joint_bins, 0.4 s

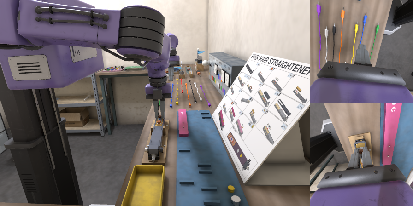R joints 83 6 74 98 54 89 -20, 359 75 51, 0 0 -100, 100 -2 0, 13. L joints 97 94 70 107 80 88 -108, 403 415 121, -1 -34 -94, -100 2 0, 0. Torso joints 783. Base. Camera 423 -661 348, -10 94 -32, 99 9 -7

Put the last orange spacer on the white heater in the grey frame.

128 128 128 127 128 128 128 62 128 128 128 128 128 128 128 0 128 128 128 128
